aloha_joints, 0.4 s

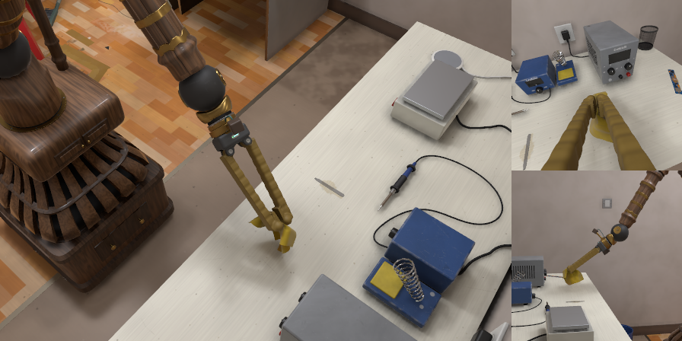R joints -10 25 122 47 -24 150, 937 64 918, 77 -17 -61, -21 -98 0, 2. Camera 1204 -354 1778, -36 46 -81, 78 63 1
[-0.174, 0.439, 2.128, 0.814, -0.423, 2.624, 0.01]

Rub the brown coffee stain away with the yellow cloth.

[-0.091, 0.488, 2.141, 0.729, -0.469, 2.714, 0.00]
